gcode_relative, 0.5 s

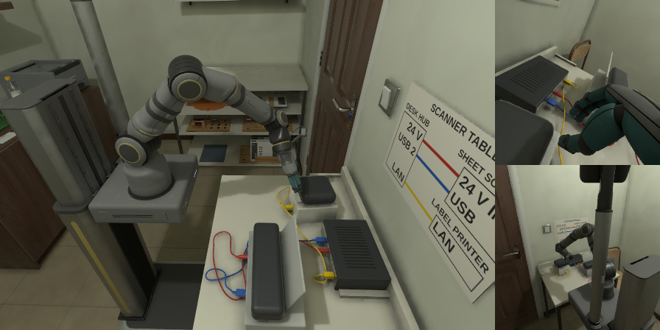R 540 3 942, 36 0 -93, -5 -100 -2, 30, tips 13 18 105, 20 60 105, 5 60 105. Base. Camera 409 -645 1494, -4 81 -59, 100 3 -2

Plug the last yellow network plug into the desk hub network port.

M2
